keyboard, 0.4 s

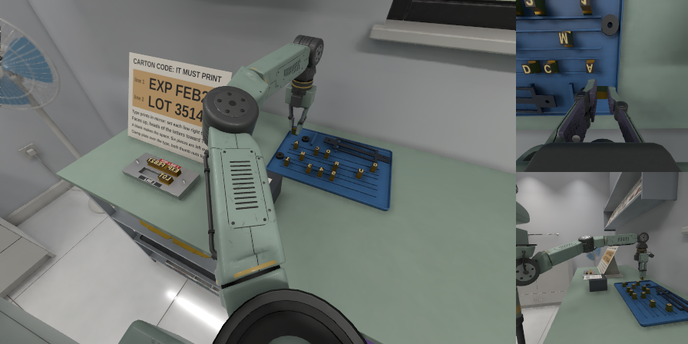R 136 427 632, 0 100 0, -89 0 45, 17. Base. Head 21 46. Camera 1320, 0 73 69, 100 0 0

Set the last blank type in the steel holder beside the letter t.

> a36 r16 s31 e9 x6
